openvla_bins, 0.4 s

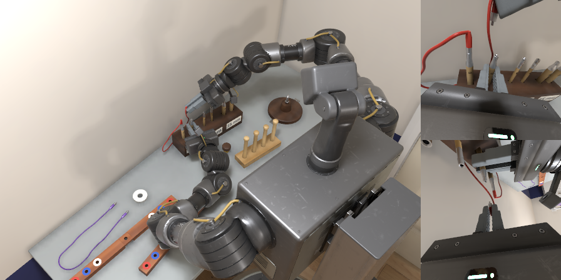R -72 -111 1458, -78 57 26, 33 73 -60, 7. L -69 -49 1540, -41 -58 70, 91 -32 27, 11. Base. Camera 1246, 1 -64 -77

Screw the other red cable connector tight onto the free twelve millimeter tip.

135 137 145 128 120 119 0 128 128 128 128 128 128 19 128 128 128
